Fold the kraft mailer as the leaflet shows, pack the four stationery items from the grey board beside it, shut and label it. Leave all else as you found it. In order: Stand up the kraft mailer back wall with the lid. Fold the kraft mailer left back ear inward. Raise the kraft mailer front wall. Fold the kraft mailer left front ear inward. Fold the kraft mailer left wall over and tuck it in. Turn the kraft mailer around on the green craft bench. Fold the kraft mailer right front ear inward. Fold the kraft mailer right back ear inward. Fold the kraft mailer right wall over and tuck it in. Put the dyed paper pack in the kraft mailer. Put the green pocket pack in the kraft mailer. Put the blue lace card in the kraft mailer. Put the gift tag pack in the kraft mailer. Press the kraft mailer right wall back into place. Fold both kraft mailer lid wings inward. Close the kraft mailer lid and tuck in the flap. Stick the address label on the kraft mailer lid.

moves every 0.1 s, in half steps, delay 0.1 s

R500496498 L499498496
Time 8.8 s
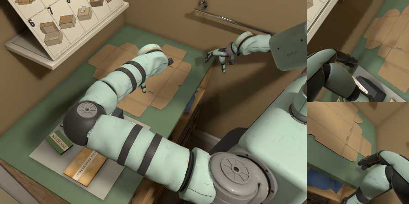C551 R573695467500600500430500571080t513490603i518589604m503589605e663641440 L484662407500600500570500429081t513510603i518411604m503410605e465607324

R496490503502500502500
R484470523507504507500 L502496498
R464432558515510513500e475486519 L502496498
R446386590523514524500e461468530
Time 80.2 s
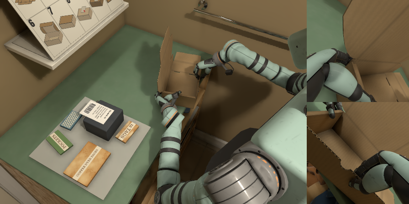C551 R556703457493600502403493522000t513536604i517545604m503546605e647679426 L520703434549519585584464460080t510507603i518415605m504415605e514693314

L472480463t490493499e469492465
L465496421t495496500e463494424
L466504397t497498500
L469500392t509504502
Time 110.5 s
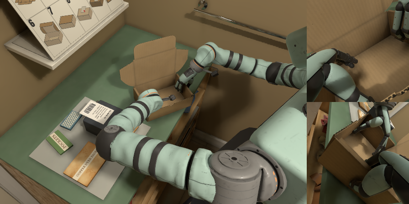C551 R537711444501600500410500456004t513535602i516551604m503552604e626673434 L507713424534593516544499410081t513510603i518411604m503411606e475642333

R486498513500464500500 L514498477500464500500
R483498509500466502500 L514498477500466500500
R483498505500468502500 L514498477500468500500
R482498503500472500500 L512498479500470500500
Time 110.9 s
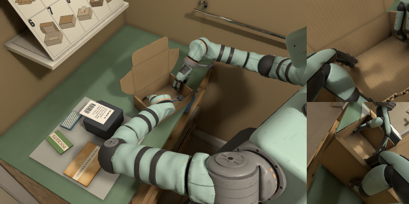C551 R534711446500600499423499436004t513535602i518551604m503552604e618667438 L509712420529593524564500423081t512511602i518411604m503411606e476651329

R482498501502474500500 L511498482500474500500t501500500
R484498501502478500500 L509500484500478500500t501499500
R488498500500482500500 L508500486500482500500t501498501
R493498497500490500500 L506498491500488502500t501497501
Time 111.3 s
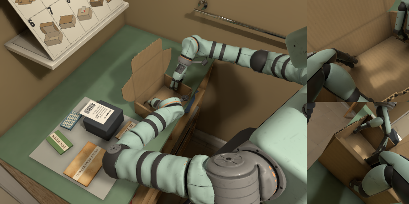C551 R530711447500600499439499421004t513535602i518551605m503552604e609662439 L511713416523593530579500439081t513510603i518411604m503411606e478657327

L504498497500496502500t501497501
Lt500501500e499494506
hold
L500496498
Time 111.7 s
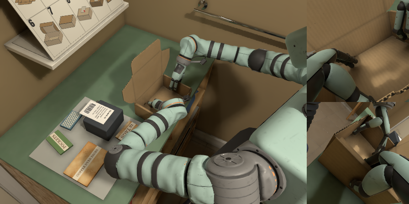C551 R529711447500600499441499419004t513535602i518551605m503552604e606660439 L512713416522593531581500441081t513509603i518411604m503411606e479658328

Lt499502500
hold
hold
hold
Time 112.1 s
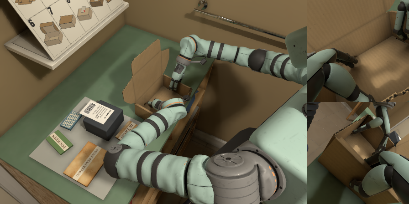C551 R529711447500600499441499420004t513535602i518551605m503552604e606660439 L511713415522593531581500441081t513510603i518411604m503411606e479658328

L496498501500498500500
Rt501515494i499491497m500495498 L493502503t500502499
Rt500505498i500497499m500498499 L494514503500498500500t500501500
R502496500t500499500i500501500m500501500 L500524500
R502482500t500499500i500501500m500501500 L502518498
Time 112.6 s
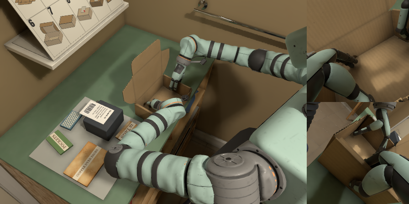C551 R529711447500600499441499420005t513534602i518551605m503552604e606660439 L510714416521593531582500442081t513511603i518411604m504411605e479658328

R500462500t500498500i500501500m500502500 L502516498t500499500
R500438502t500498500i500502500m500502500
R501430504494498503500t500498500i500502500m500503500
R510450512478498514500m500501500 Lm497500501
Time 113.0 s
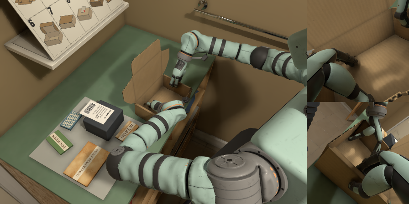C551 R529703447500600500441500419010t512532603i518554605m503555604e607657441 L510715416519593532582503443081t513511603i518411604m506410604e480660328

R516478519468496522500m500499500
R513502516477498517500t500495501 Lm496500502
R505516505t500493501i500501500m500500501
R500520500t500494501m500501501 Lm496501502
